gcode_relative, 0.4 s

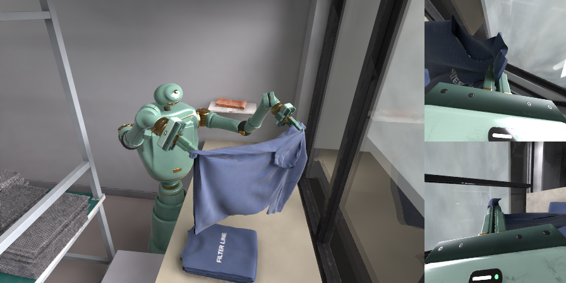R 744 -187 1458, 84 39 -36, -16 -47 -87, 3. L 709 377 1385, 90 8 -42, 41 9 91, 5. Base. Camera 1395 -517 1877, -75 47 -47, 53 85 1

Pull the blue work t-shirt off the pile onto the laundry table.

T1 G91 G1 X0.0 Y0.3 Z0.2 A0.0 B0.0 C0.0 S1.8
T2 G91 G1 X0.4 Y0.4 Z0.2 A0.0 B0.0 C0.0 S4.7
M100 (base) -0.4 -0.6 0.2
